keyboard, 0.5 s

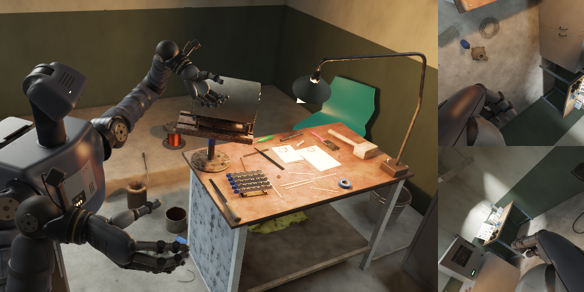R -55 492 497, 86 10 51, 50 10 -86, 96, tips 15 -12 123, 21 106 124, 4 106 125, -13 107 122, -28 104 102. L 46 481 1081, 73 -13 -67, -27 -96 -11, 42, tips 15 -18 124, 21 -74 126, 4 -75 125, -12 -75 122, -27 -77 110. Base. Camera 1135, 4 54 84, 100 -7 0

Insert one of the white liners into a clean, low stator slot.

L> d85 f61 w4 k34 q5 j22 x22 thumb 0 -7 0 index 0 7 0 middle 0 8 0 ring 0 7 0 little 0 8 0
